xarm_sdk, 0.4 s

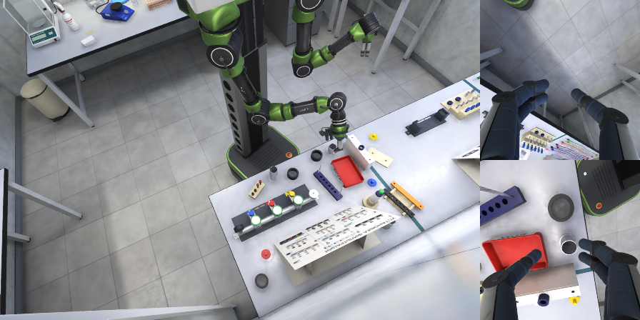R 484 31 110, -1 -1 -100, -89 46 0, 56, tips 0 -37 145, 12 36 147, -12 36 146. L 252 553 206, 9 18 -98, -51 86 11, 34, tips 0 26 145, 12 -25 146, -12 -25 146. Base. Camera 771 -664 1218, -42 25 -87, 66 75 -10
right.set_servo_cartesian([484.4, 31.4, 110.3, 180.0, -0.6, -117.2])
right.set_gripper_position(380)
right.move_thumb(0.0, -37.3, 145.1)
right.move_index(11.5, 36.4, 146.5)
right.move_middle(-11.5, 36.0, 146.4)
left.set_servo_cartesian([252.2, 553.3, 206.3, 173.6, 9.6, -150.5])
left.set_gripper_position(230)
left.move_thumb(0.0, 26.0, 145.4)
left.move_index(11.5, -25.0, 146.4)
left.move_middle(-11.5, -25.5, 146.1)
base.move(0.0, 0.0, 0.0)

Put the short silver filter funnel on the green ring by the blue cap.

right.set_servo_cartesian([480.3, 60.9, 68.9, 180.2, -0.1, -107.5])
right.set_gripper_position(383)
right.move_thumb(0.0, -37.1, 145.1)
right.move_index(11.5, 36.8, 146.5)
left.set_servo_cartesian([252.1, 553.1, 206.4, 173.6, 9.7, -150.5])
left.move_thumb(0.0, 25.8, 145.2)
left.move_index(11.5, -25.7, 146.1)
left.move_middle(-11.5, -25.4, 146.1)
base.move(0.0, -0.1, 0.0)
